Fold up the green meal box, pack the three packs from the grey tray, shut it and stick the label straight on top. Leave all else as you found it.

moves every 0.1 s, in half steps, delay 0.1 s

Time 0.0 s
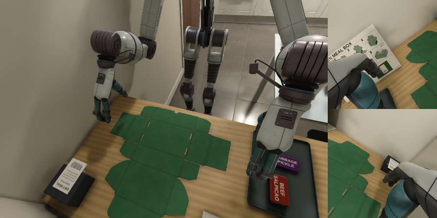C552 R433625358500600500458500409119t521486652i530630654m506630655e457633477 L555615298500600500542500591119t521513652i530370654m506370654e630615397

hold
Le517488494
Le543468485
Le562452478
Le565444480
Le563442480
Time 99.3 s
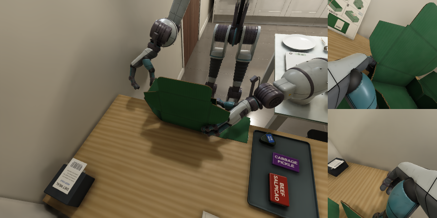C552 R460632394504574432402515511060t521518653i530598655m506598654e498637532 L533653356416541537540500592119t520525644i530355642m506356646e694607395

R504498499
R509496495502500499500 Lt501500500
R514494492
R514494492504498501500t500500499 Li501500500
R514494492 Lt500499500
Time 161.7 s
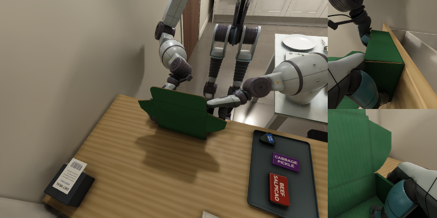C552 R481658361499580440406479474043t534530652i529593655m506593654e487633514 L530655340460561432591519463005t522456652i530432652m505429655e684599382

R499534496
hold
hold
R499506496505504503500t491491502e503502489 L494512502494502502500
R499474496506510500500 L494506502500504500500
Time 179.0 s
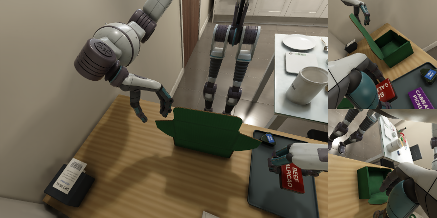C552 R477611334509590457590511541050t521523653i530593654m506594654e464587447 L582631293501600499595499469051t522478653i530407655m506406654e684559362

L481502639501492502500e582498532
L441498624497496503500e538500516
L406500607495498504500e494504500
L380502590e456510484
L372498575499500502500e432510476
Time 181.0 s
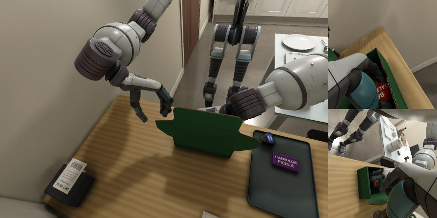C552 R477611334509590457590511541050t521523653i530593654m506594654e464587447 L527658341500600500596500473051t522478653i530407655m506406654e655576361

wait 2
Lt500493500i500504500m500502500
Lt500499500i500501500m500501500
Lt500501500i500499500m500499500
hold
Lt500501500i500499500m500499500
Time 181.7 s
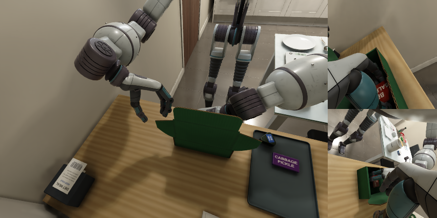C552 R478612334509590457590511541050t521523653i530593654m506594654e464587447 L527658341500600500596500473055t521480653i530405655m506405655e655576361

Li500499500m500498500
Lt500504500i500495500m500495500
Lt500508500i500490500m500492500
Li500488500m500493500
Li500489499
Li500497500m500497500
Li500502500
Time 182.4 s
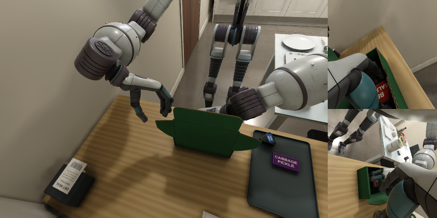C552 R478611334509590457590511541050t521523653i530593654m506594654e464587447 L527658341500600500596500473073t521488653i530392654m506397654e655576361

Lm500498500
Li500503500
L500488500
L500462500
L500428500
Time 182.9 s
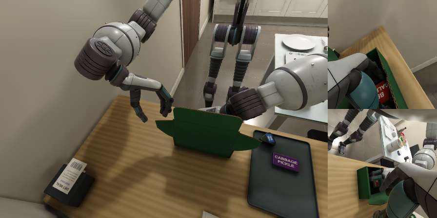C552 R478612334509590457590511541050t521523653i530593654m506594654e464587447 L527657341500600500596500473073t521489653i530396655m506395654e656575361

L502398499m500501500e518448482
L521396494500490500500e539442484
L559418482498470501500e582446496
L598454471497454503500e620460512
L621480464495444506500
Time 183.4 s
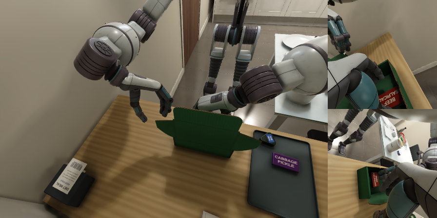C552 R477612334509590457590511541050t521523653i530593654m506594654e464587447 L534636339500600498599500486073t521489653i530396655m506396654e671562359

L627496458495440506500
L628500452497438503500
L622500441501436502500
L621500429504436499500e587488541
L616502420506438498500e570488533
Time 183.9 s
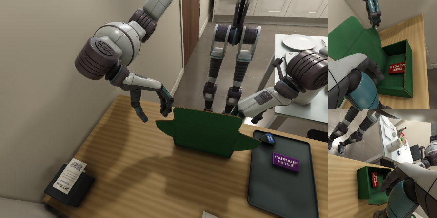C552 R478611334509590457590511541050t521523653i530593654m506594654e464587447 L565634327498600495593504538072t521489653i530396655m506396654e700560370

L609500416508438498500e554488528
L594504422506438498500e538498522
L575500430504438499500
L558512441502440499500
L544534452499444498500
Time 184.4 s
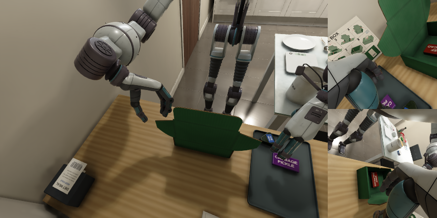C552 R478611334509590457590511541050t521523653i530593654m506594654e464587447 L589634308499600501560500580072t521489653i530396655m506396654e709559375

L531556464499458498500
L515568479498478499500
L505562494
L499536502
Le494498495
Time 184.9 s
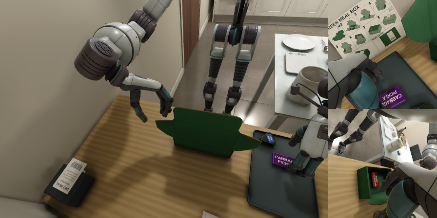C552 R478612334509590457590511541050t521523653i530593654m506594654e464587447 L595647302499600500539500592072t521489653i530396655m506396654e707566376

hold
hold
L499520498t500498500i500502500m500501500
L499536498i500501500
L502544499t500494500i500503500m500502500
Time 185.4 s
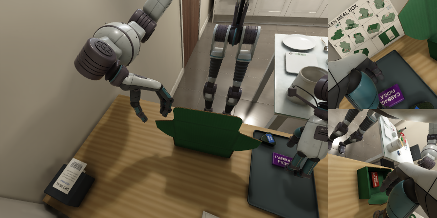C552 R478611334509590457590511541050t521523653i530593654m506594654e464587447 L595649302500600500539500592071t521488653i530397655m506396654e706567375

L500536500t500498500m500502500
L500532500t500496500i500503500
L500530500t500501500i500501500
R500500500 L500520500m500501500
Lt500501500i500499500
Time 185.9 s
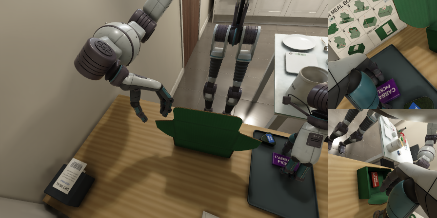C552 R478611334509590457590511541050t521523653i530593654m506594654e464587447 L595658301500600500540500592065t522485653i530400655m506398654e705570376

hold
hold
Lt500497500i500504500m500503500
Lt500493500i500507500m500507500
Lt500490500i500511500m500510500
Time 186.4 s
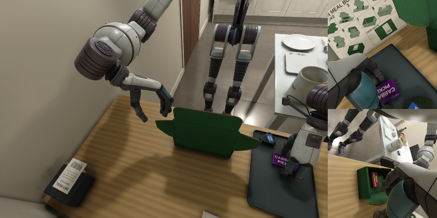C552 R478612334509590457590511541050t521523653i530593654m506594654e464587447 L595658301500600500540501592063t521485653i530401655m506400654e704570376

Lt500488500i500512500m500512500
Lt500488500i500512500m500511500
Lt500489500i500505500m500505500
Lt500500499i500501500m500500499
Lt501495499i500503499m500501499
Lt501491498i500507498m500503499
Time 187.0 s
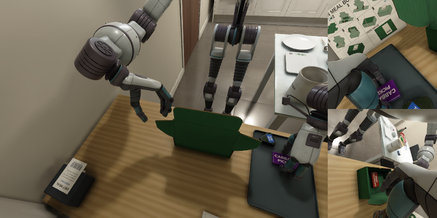C552 R478611334509590457590511541050t521523653i530593654m506594654e464587447 L595658302500600500540500592047t521479654i530411655m506411654e705570376

Lt501487498i500508498m500504499
hold
Li500508499m500504499
hold
L500506500
hold
L500502500
L500484500
L500460500
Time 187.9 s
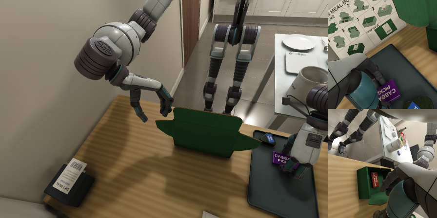C552 R478612334509590457590511541050t521523653i530593654m506594654e464587447 L595657302500600500539500592045t521478653i530413655m506412654e705570376

L499428498e513464494
L501412502
L493400511502510499500
L482404522502520499500
L463430538500538500500
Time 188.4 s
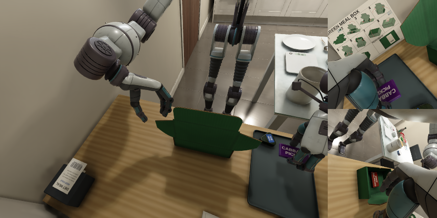C552 R478611334509590457590511541050t521523653i530593654m506594654e464587447 L593636303499600499545501589045t521478653i530413655m506412654e709561375

L449466555499550498500e498476492
L432494566499558498500e485488486
L419498570498560501500e473494481
L404502576496560501500e460504476
L394498577494560502500e448506472
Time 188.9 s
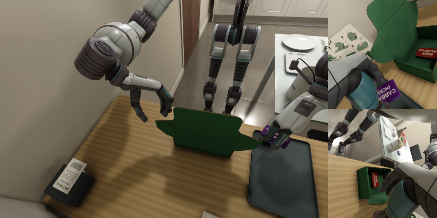C552 R478612334509590457590511541050t521523653i530593654m506594654e464587447 L576632319500600497581502559045t521478653i530413655m506412654e705558372

L386500573496560501500e431506464
L387502561498560501500e417504460
L383502547502560499500e402502456
L379498534504560499500e385502457
L377502528506560498500e372508461
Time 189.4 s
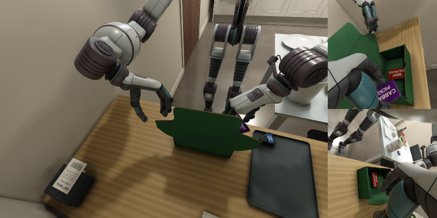C552 R478611334508590457590511541050t521523653i530593654m506594654e464587447 L548631333499600496599502511045t521478653i530413655m506412654e683559362

L382504523505558496500
L397518518505550496500
L419540516504538499500
L455568509502522499500
L484580503e467540510
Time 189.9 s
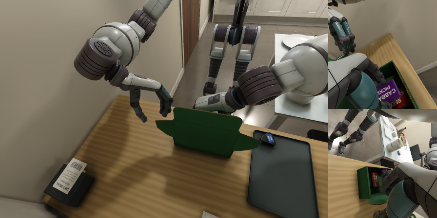C552 R477612334509590457590511541050t521523653i530593654m506594654e464587447 L524639338500600500596500473045t521478653i530413655m506412654e655566358

L501574498500500500500e486532510
L504558499e494526508
L500542500e496520507
L499532502
L498516501
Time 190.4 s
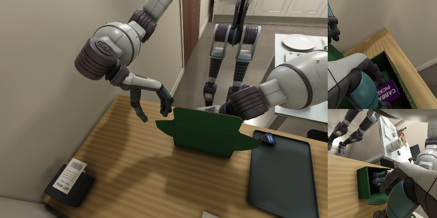C552 R478611334509590457590511541050t521523653i530593654m506594654e464587447 L525653337500600500596500473045t521478653i530413655m506412654e652573360

hold
hold
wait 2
Lt500494500i500504500m500502500
Lt501500500i500501500m500501500
Lt500501500i500499500m500499500
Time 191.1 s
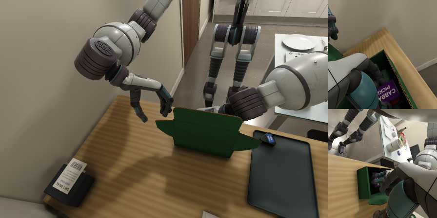C552 R478611334509590457590511541050t521523653i530593654m506594654e464587447 L525653338500600500596500473046t521479653i530412655m506412654e652573360

hold
Lt500501500i500499500m500498500
Li500499500
Lt500505500i500494500m500495500
Lt500507500i500488500m500490500
Lt500509500i500487500m500487500
